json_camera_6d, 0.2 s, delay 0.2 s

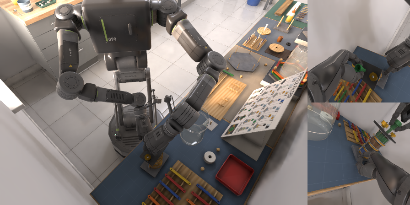R -21 192 966, 8 74 66, 29 62 -73, 0, tips 33 78 94, 29 110 121, 6 41 64, -10 38 59, -22 38 54. L 3 177 758, 2 60 80, 94 -28 19, 12, tips 15 -32 123, 24 -59 125, 6 -59 124, -9 -40 62, -21 -40 56. Base. Camera 893, -2 -61 -79
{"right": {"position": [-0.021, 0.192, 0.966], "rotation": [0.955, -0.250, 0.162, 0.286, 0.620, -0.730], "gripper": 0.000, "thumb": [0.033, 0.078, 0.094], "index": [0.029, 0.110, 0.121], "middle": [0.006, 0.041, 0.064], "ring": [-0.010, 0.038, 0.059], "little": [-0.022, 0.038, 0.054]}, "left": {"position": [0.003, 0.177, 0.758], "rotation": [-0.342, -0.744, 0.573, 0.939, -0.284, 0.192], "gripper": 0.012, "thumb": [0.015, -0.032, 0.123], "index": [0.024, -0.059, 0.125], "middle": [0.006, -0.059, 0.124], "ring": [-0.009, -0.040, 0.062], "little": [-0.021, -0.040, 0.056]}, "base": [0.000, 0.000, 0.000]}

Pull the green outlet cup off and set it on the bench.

{"right": {"position": [-0.022, 0.194, 0.971], "rotation": [0.954, -0.247, 0.168, 0.290, 0.639, -0.712], "gripper": 0.000, "thumb": [0.032, 0.078, 0.094], "index": [0.029, 0.104, 0.123], "middle": [0.005, 0.041, 0.064], "ring": [-0.010, 0.037, 0.059], "little": [-0.022, 0.038, 0.054]}, "left": {"position": [0.003, 0.169, 0.747], "rotation": [-0.345, -0.743, 0.574, 0.938, -0.286, 0.194], "gripper": 0.000, "thumb": [0.018, -0.054, 0.115], "index": [0.022, -0.048, 0.121], "middle": [0.006, -0.051, 0.120], "ring": [-0.009, -0.040, 0.059], "little": [-0.021, -0.041, 0.053]}, "base": [0.000, 0.000, 0.000]}
